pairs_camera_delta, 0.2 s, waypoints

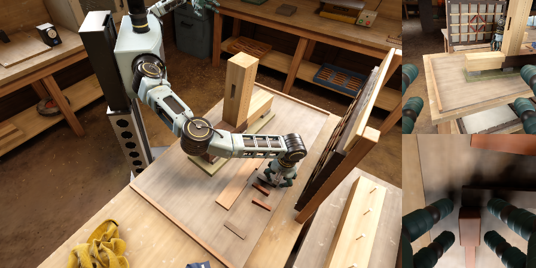R 301 174 875, 6 60 80, -83 -42 38, 31, tips 19 -22 131, 19 25 131, -19 23 131, -19 -23 131. L 42 -670 1209, 52 72 -46, -85 37 -37, 95, tips 19 56 131, 19 -55 131, -19 -55 131, -19 55 131. Base. Camera 807, 0 -66 -75

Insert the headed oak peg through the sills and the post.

R: position x=-1 y=+2 z=+4 rotation rx=-0.1 ry=-0.1 rz=-0.1 grip=-14 thumb thumb_x=+0 thumb_y=+4 thumb_z=-1 index index_x=+0 index_y=-8 index_z=-1 middle middle_x=+0 middle_y=-6 middle_z=-1 ring ring_x=+0 ring_y=+6 ring_z=-1 | L: position x=+0 y=+0 z=+1 grip=+1 thumb thumb_x=+0 thumb_y=+0 thumb_z=+0 index index_x=+0 index_y=+0 index_z=+0 middle middle_x=+0 middle_y=-1 middle_z=+0 ring ring_x=+0 ring_y=+0 ring_z=+0 | base forward=+0 left=+0 turn_left=+0.0
